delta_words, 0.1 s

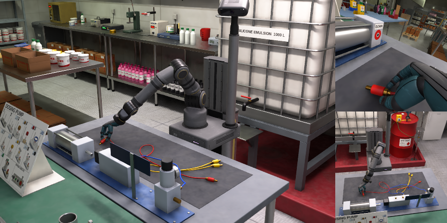R -340 795 1769, -27 88 -39, -78 4 62, 10, tips 12 24 104, 13 55 105, 6 38 61. Base. Camera 1696, -1 34 94, 100 2 0

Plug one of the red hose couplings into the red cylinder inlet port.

R right 0 close 6t500505500i500496500m500499502 B500500500
